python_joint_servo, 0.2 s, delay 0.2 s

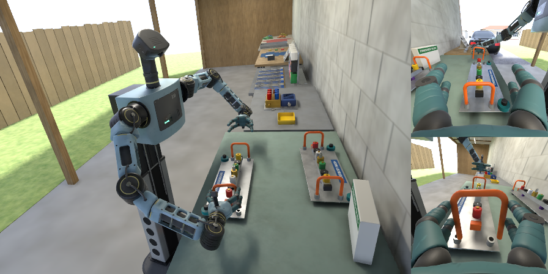R joints 34 44 -47 59 -38 94 152, 445 -193 969, -20 98 -9, 97 21 14, 95, tips 18 -56 132, 19 56 132, -19 56 132, -19 -56 132. L joints 73 90 -119 94 8 79 132, 341 304 1029, 19 -98 1, -98 -19 0, 111, tips 18 63 131, 19 -64 131, -19 -64 131, -19 63 131. Torso joints 782. Base. Camera 797 -918 1607, -44 79 -43, 89 43 -12
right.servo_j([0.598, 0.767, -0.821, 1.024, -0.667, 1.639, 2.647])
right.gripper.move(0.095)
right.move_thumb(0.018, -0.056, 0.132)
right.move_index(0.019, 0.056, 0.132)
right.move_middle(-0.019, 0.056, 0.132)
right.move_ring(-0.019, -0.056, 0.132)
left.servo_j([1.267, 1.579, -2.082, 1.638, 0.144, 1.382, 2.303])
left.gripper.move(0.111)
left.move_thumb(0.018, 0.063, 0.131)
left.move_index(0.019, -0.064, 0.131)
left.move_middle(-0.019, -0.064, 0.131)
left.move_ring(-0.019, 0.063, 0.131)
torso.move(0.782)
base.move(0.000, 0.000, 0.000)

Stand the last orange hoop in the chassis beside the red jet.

right.servo_j([0.599, 0.693, -0.847, 0.912, -0.624, 1.686, 2.717])
right.gripper.move(0.080)
right.move_thumb(0.018, -0.044, 0.133)
right.move_index(0.019, 0.036, 0.134)
right.move_middle(-0.019, 0.035, 0.134)
right.move_ring(-0.019, -0.035, 0.134)
left.move_index(0.019, -0.063, 0.131)
